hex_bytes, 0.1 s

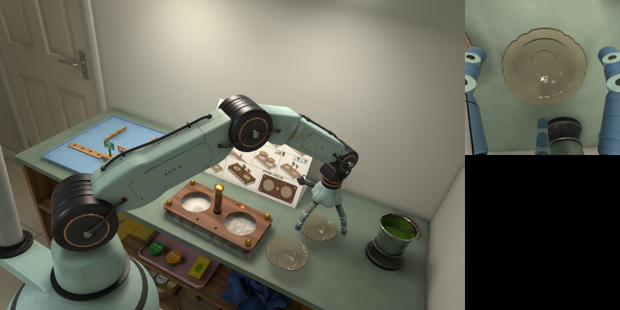R 337 754 768, -1 100 0, 90 1 44, 142, tips 0 -82 146, 71 41 147, -71 41 147. Base. Camera 831, 4 56 83, 100 -7 0

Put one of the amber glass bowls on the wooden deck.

808805860800800800000800800800800800800800800800800800800
